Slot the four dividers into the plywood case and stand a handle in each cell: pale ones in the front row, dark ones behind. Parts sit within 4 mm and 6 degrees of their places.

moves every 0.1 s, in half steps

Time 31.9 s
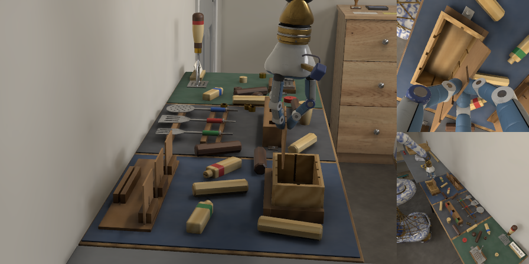C518 R543587527494600500401494512000t500491646i506504646m495504646e602468519

R548524495
R522518499
hold
hold
R500500500
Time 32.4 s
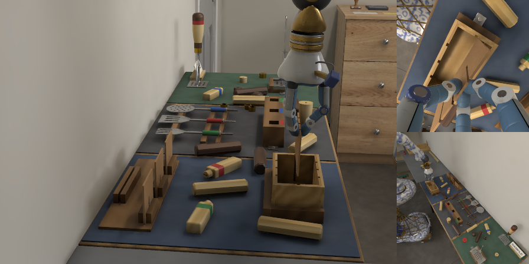C518 R547590526495600500401495512000t500491646i506504646m495504646e603467519

R500502500501500497500
R498508496
R497512495503500496500
R498512496
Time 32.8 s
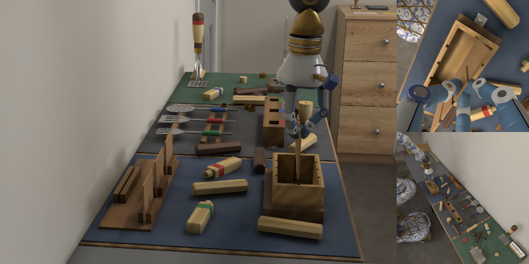C518 R547592526497600501401497512000t500491646i506504646m495504646e601468518

R499510498501498497500
R500506500
hold
hold
R500502500
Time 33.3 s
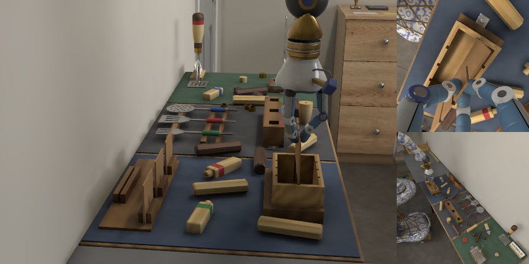C518 R547593525498600502401498511000t500491646i506504646m495504646e600469518

R500504500
R500510500
R500516500
R500532500
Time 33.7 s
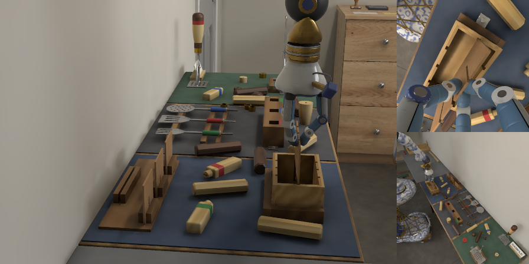C518 R547595525498600502401498511000t500491646i506504646m495504646e598469518

R501548502
R501554502
R500548500
R502538499
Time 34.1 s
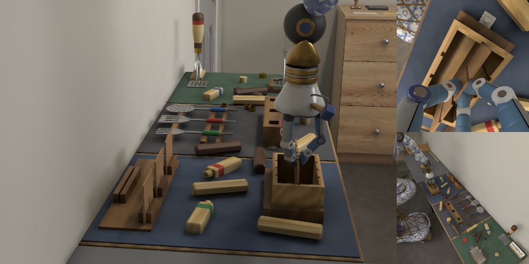C518 R547606526499600502401499511000t500491646i506504646m495504646e589474518

R502524499t500513493i485491490m515490489
Rt500504498i495497497m505497497
Rt500499500i501500500m499500500
Rt500499500i501500500m499500500
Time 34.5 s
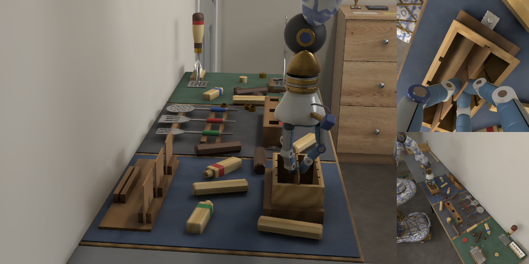C518 R547609525498600502401498511002t500489647i507505646m494505647e587475519

Rt500499500i501501500m499501500
Rt500498499i502501499m498501499
Rt500495500i505503500m494503500
Rt500492499i507503500m492503500
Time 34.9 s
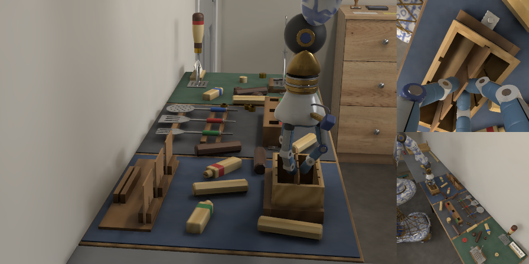C518 R547609525498600502401498511010t500485647i510507646m490507646e587475519

Rt500495500
Rt500499500
hold
hold
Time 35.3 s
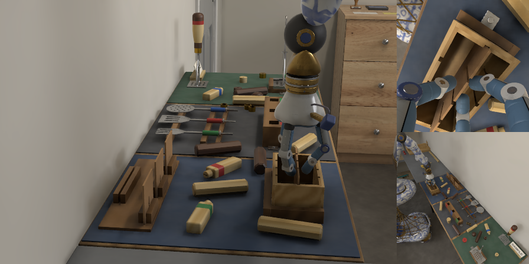C518 R547609525498600502401498511019t500482646i515509646m485509646e587475519

R482478495t500499500i502501500m498501500
R462460489
R435462480
R412478473
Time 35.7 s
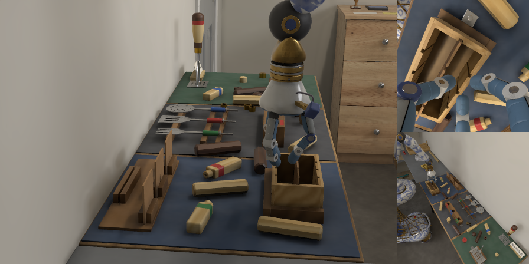C518 R537603522498600502401498511022t500481647i516510646m483510646e588475517

R397484469499500498500
R397486469
R399484468
R400486470e455544479
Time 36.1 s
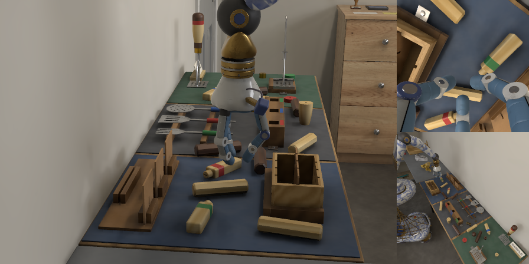C518 R515599516500600501401500511022t500481646i516510646m483510646e578483514

R400486470498502501500e451550481
R399486468
R397484469
R400486470
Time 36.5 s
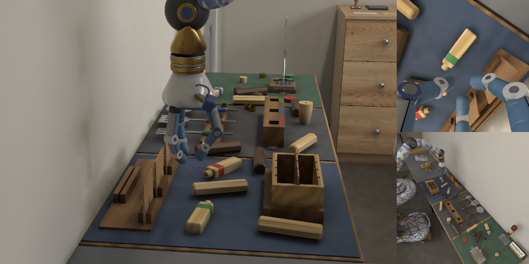C518 R494596509501600501401500512022t500481646i516510646m483510646e567495510

R399492468
R407504471498500501500
R433524480
R463538491
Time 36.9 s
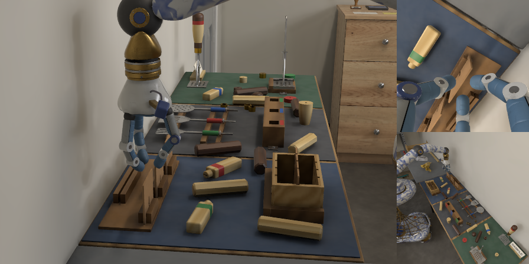C518 R477599504501600500401501512022t500481646i516510646m483510646e556514509

R485526496
R495510498
hold
hold
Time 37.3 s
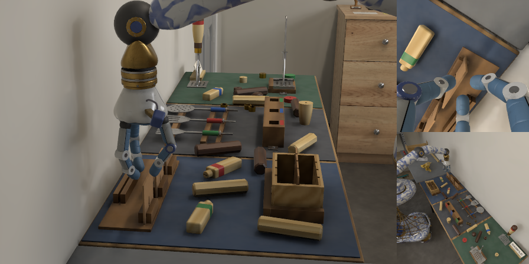C518 R476601504500600500401500512022t500481646i516510646m483510646e554518509

hold
hold
R499514498
R499528498t500503500i498499500m502499500
R499532498t500505500i497498500m504498500
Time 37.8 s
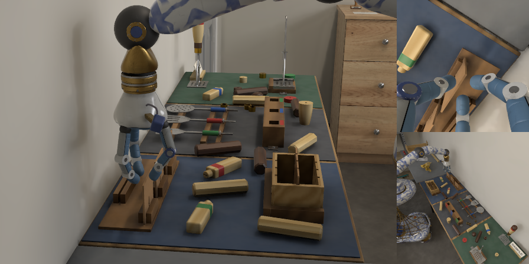C518 R476604504500600500401500512022t500482646i516510646m483510646e554520508

R500528500i497498500
R500516500t500505500i496498500m504497500
Rt500505500i496498500m504497500
Rt500505500i496498500m504497500
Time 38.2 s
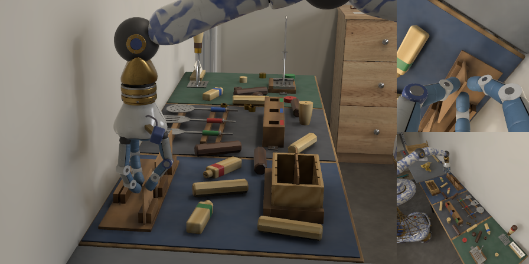C518 R476608504500600500401500512011t500488647i512507646m488507647e553522508

Rt500505500i496497500m505498500
Rt500500499i496497500m501500500
Rt500499499i496497500
R500494500i495496499m499500499
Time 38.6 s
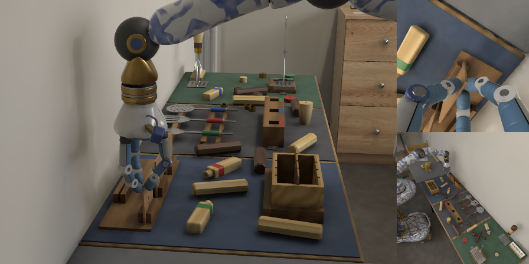C518 R476608504500600500401500512006t500489647i509506647m490506647e553522508

R500466500t500508497i493496496m509494495
R505436502500496500500t500516493i487492490m517490490
R527436505500486500500t500520490i483488486m521487486
R549454510500476500500i483488486m518488487
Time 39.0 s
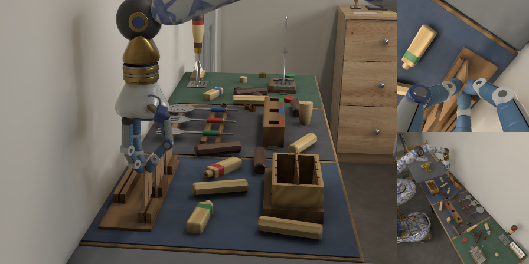C518 R478598504500600500400500508000t500491646i506505646m494505645e556514509

R561472513500468500500t500517490i483487486m517487487
R564482514500464500500
R564488514499462498500
R564488514499462498500
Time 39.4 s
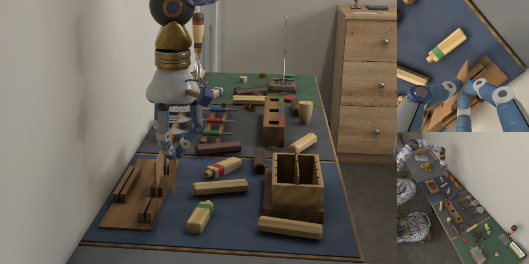C518 R491594507499600500402499483000t500491646i506505646m495505645e565497511

R565488511499462498500
R566488513502462499500
R566488513502462499500m516486487
R564488514499462498500i484486487
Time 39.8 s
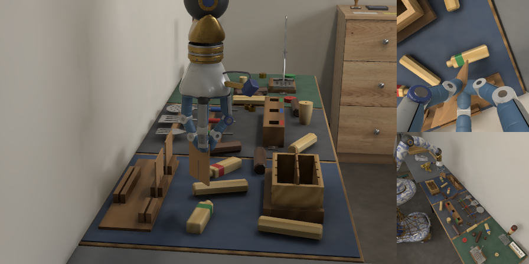C518 R505591509499600500410499456000t500491646i506505646m494505645e574486515

R563488512499462498500
R564490514499462498500
R563488512499462498500
R563488512501462497500
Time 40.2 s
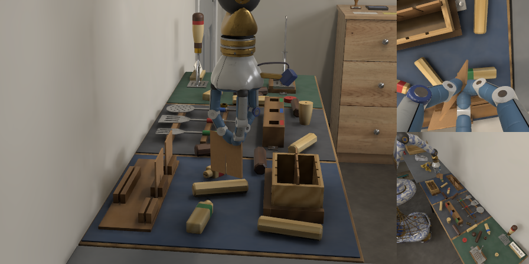C518 R519589512499600499426499432000t500491646i506504646m494505645e584478519

R564488514501462497500
R564488514500462500500i485486487m515485487
R566488513500462500500
R566488513499462498500
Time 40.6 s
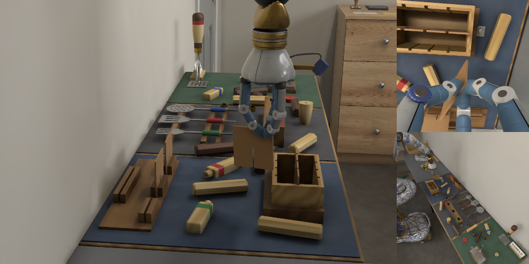C518 R532587515499600500448499414000t500491646i506504646m494504645e594471521

R563490512499462498500
R563490512499462498500
R564490514501464497500
R560492514502466499500
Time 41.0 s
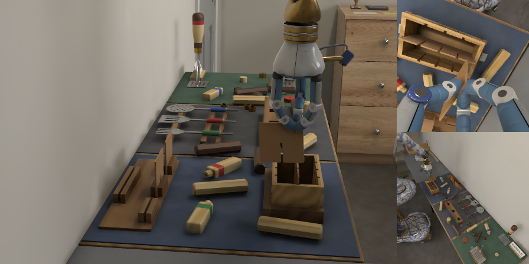C518 R546585518500600500473500404000t500491646i506504646m494504645e605466522

R546504509500472500500
R531516505499482498500i486485488m514485488
R515514504499490498500
R505506502
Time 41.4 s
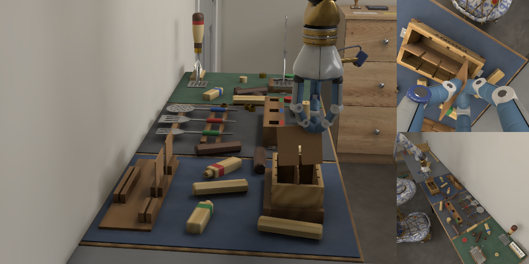C518 R553587519500600500488500401000t500491646i506504646m494504645e609465522

hold
hold
R500504500506504508500
R501508497510506517500
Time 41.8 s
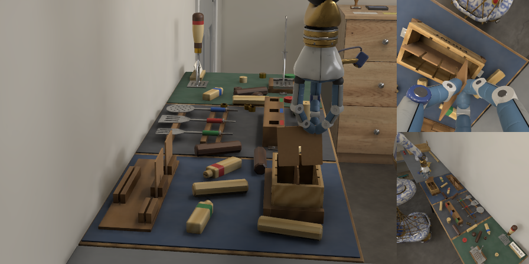C518 R553587519498600501488501401000t500491646i506504646m494504645e610465522

R503508496507504514500
R502508499
R500512500t500518489i487485488m513484488
R500516500
